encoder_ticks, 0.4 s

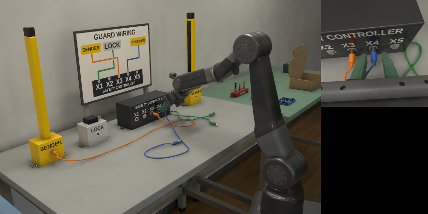R joints 20 27 84 4 23 -4, 634 -272 69, 70 -23 -68, -31 -95 0, 29. Torso joints 261. Base. Camera 4 1111 569, 41 -86 -31, -91 -42 -3
2275,2351,2999,2089,2306,1998,29,261,0,0,2048

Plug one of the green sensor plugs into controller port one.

2248,2307,3093,1682,2301,2513,29,261,0,0,2048
